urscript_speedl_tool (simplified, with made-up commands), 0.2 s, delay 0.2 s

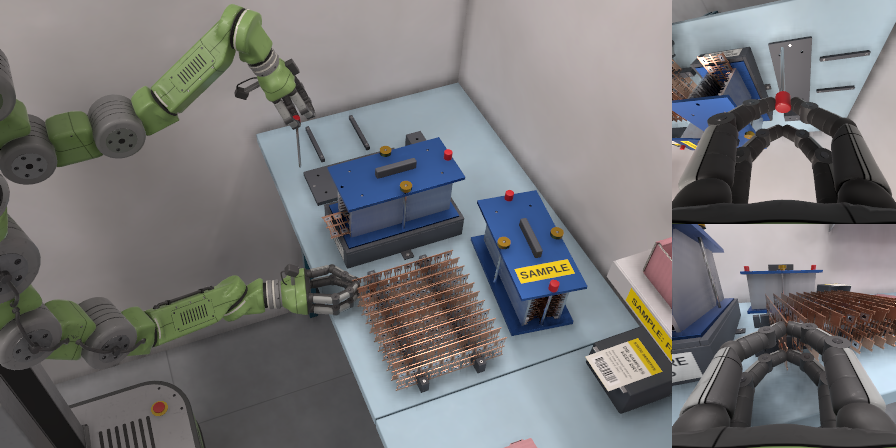R -1 1233 886, 100 1 10, 10 0 -100, 0, tips 19 -3 144, 18 7 146, -18 8 145, -18 -3 144. L -102 1028 1195, 41 91 7, -17 0 99, 12, tips 19 12 146, 18 -15 146, -18 -6 146, -18 4 146. Base. Camera 1278, -2 76 65, 100 3 0

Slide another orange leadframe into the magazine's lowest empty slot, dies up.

right: speedl(in_tool([-0.004, 0.002, -0.003, 0.24, -0.03, -0.01]), a=5)
right: rq_move(255)
right: set_thumb([0.000, 0.000, 0.000])
right: set_index([0.000, 0.000, 0.000])
right: set_middle([0.000, 0.000, 0.000])
right: set_ring([0.000, 0.000, 0.000])
left: speedl(in_tool([0.000, -0.002, -0.001, 0.00, 0.00, 0.00]), a=5)
left: rq_move(255)
left: set_thumb([0.000, 0.000, 0.000])
left: set_index([0.000, 0.000, 0.000])
left: set_middle([0.000, 0.000, 0.000])
left: set_ring([0.000, 0.000, 0.000])
set_base([0.000, 0.000, 0.00])
